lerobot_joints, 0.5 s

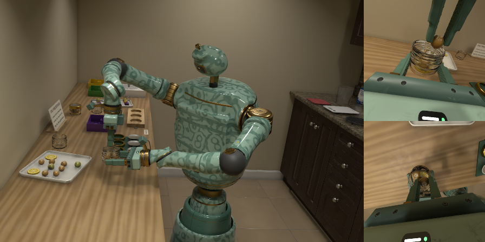R joints 128 26 -113 86 146 -100 131, 537 -137 1057, 1 -1 -100, -72 -70 0, 23. L joints 89 18 -104 104 -10 -43 -64, 544 -125 994, 62 -78 -12, -78 -62 1, 63. Torso joints 280. Base. Camera 1347 852 1596, -74 -59 -32, -65 76 10
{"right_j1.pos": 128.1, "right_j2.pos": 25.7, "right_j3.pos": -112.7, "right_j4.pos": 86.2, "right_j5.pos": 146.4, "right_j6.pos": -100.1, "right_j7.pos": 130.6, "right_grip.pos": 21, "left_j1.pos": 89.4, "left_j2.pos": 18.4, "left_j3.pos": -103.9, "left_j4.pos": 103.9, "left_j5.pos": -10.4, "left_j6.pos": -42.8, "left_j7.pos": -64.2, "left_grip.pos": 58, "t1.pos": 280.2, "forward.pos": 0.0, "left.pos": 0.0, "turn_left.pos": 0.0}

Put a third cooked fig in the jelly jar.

{"right_j1.pos": 128.1, "right_j2.pos": 25.5, "right_j3.pos": -113.4, "right_j4.pos": 86.5, "right_j5.pos": 146.0, "right_j6.pos": -99.0, "right_j7.pos": 130.1, "right_grip.pos": 30, "left_j1.pos": 89.5, "left_j2.pos": 18.5, "left_j3.pos": -103.9, "left_j4.pos": 104.1, "left_j5.pos": -10.2, "left_j6.pos": -42.9, "left_j7.pos": -64.3, "left_grip.pos": 49, "t1.pos": 279.3, "forward.pos": -0.2, "left.pos": 0.1, "turn_left.pos": 0.0}
